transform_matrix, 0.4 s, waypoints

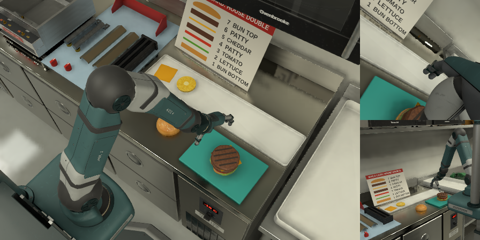R 515 -119 135, 1 -1 -100, 96 -28 1, 96, tips 15 -23 117, 22 117 118, 4 118 119. Base. Camera -46 -446 1207, 42 35 -84, 61 -79 -3
matrix: 0.277 0.961 0.011 0.515 0.961 -0.277 -0.009 -0.119 -0.005 0.013 -1.000 0.135; gripper: 0.096; thumb: 0.015 -0.023 0.117; index: 0.022 0.117 0.118; middle: 0.004 0.118 0.119
base: 0.000 0.000 0.000

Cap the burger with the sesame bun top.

matrix: 0.077 0.997 0.015 0.524 0.997 -0.077 -0.001 -0.020 0.000 0.015 -1.000 0.117; thumb: 0.016 -0.023 0.117
